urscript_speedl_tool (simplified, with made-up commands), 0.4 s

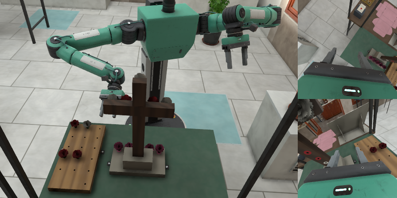R -158 778 793, -15 41 -90, -96 17 23, 54. L 408 542 888, 20 87 -46, -92 0 -39, 72. Base. Camera 1845, 3 65 76, 100 -4 0

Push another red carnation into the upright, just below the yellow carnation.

right: speedl(in_tool([-0.065, 0.150, 0.147, -0.17, -0.68, -0.08]), a=5)
right: rq_move(130)
left: speedl(in_tool([0.000, 0.000, 0.000, 0.00, 0.00, 0.00]), a=5)
left: rq_move(89)
set_base([0.000, 0.000, 0.000])
